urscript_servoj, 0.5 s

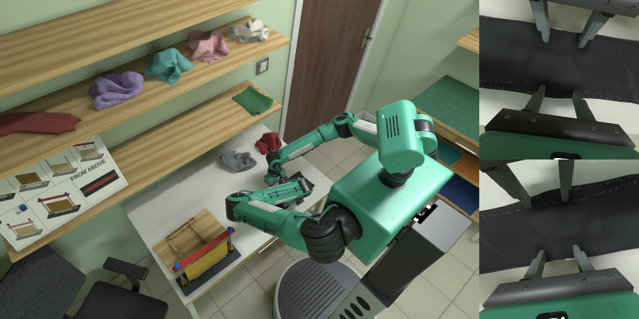R joints 64 17 -104 75 -101 68 66, 529 -51 16, -18 1 -98, 6 100 0, 56. L joints 58 9 -112 96 37 -73 100, 421 -51 16, 27 -2 -96, -8 -100 0, 56. Torso joints 770. Base. Camera -85 673 1405, 50 -39 -77, -63 -78 -1
servoj([1.1114, 0.2913, -1.8216, 1.3124, -1.7576, 1.1850, 1.1460]) # right
rq_move(126) # right
servoj([1.0122, 0.1611, -1.9479, 1.6763, 0.6473, -1.2696, 1.7451]) # left
rq_move(125) # left
set_torso([0.770])
set_base([0.000, 0.000, 0.0000])

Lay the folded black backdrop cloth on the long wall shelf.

servoj([1.1098, 0.2916, -1.8214, 1.3111, -1.7569, 1.1837, 1.1439]) # right
rq_move(156) # right
servoj([1.0107, 0.1561, -1.9509, 1.6704, 0.6456, -1.2753, 1.7456]) # left
rq_move(148) # left
set_base([0.000, 0.000, 0.0003])
